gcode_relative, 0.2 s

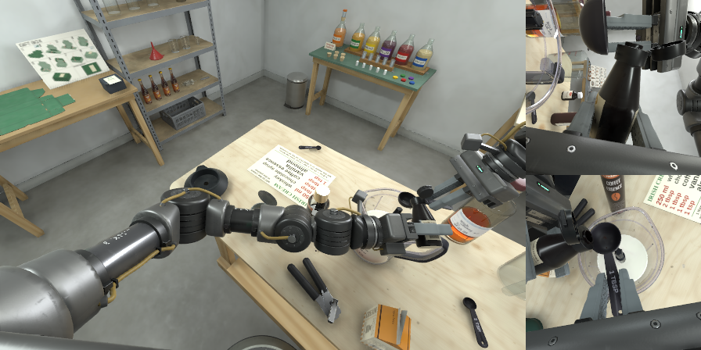R 458 -355 265, -3 47 -88, 100 2 -2, 17. L 375 -323 268, 7 -100 0, -27 -2 96, 40. Base. Head 5 49. Camera 128 6 692, 66 6 -75, 9 -100 0

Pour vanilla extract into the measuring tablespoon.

T1 G91 G1 X0.0 Y0.0 Z0.0 A0.0 B0.0 C0.0 S13.0
T2 G91 G1 X0.1 Y0.2 Z0.7 A0.1 B0.4 C0.0 S32.7
